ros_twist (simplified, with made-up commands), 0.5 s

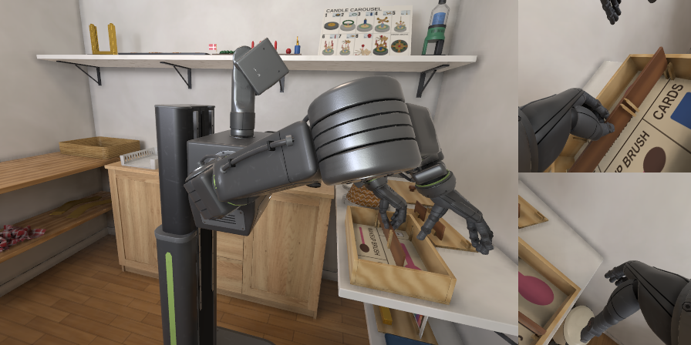R 531 -95 164, 0 0 -100, 100 0 0, 81, tips 13 -10 103, 18 89 104, 3 90 105, -11 90 102, -24 88 86. L 470 98 91, 3 0 -100, -96 28 -2, 0, tips 14 -34 104, 18 -49 105, 4 -45 105, -10 -42 102, -24 -43 92. Base. Camera 268 -648 422, -24 93 -27, 97 26 4

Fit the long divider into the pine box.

right_twist: {linear: {x: 0.000, y: 0.000, z: 0.000}, angular: {x: 0.00, y: 0.00, z: 0.00}}
right_gripper: {position: 0.081}
right_thumb: {thumb_x: 0.000, thumb_y: 0.000, thumb_z: 0.000}
right_index: {index_x: 0.000, index_y: 0.000, index_z: 0.000}
right_middle: {middle_x: 0.000, middle_y: 0.000, middle_z: 0.000}
right_ring: {ring_x: 0.000, ring_y: 0.000, ring_z: 0.000}
right_little: {little_x: 0.000, little_y: 0.000, little_z: 0.000}
left_twist: {linear: {x: -0.001, y: 0.000, z: -0.019}, angular: {x: 0.00, y: 0.00, z: 0.00}}
left_gripper: {position: 0.000}
left_thumb: {thumb_x: 0.000, thumb_y: 0.000, thumb_z: 0.000}
left_index: {index_x: 0.000, index_y: 0.000, index_z: 0.000}
left_middle: {middle_x: 0.000, middle_y: 0.000, middle_z: 0.000}
left_ring: {ring_x: 0.000, ring_y: 0.000, ring_z: 0.000}
left_little: {little_x: 0.000, little_y: 0.000, little_z: 0.000}
cmd_vel: {linear: {x: 0.000, y: 0.000}, angular: {z: 0.000}}
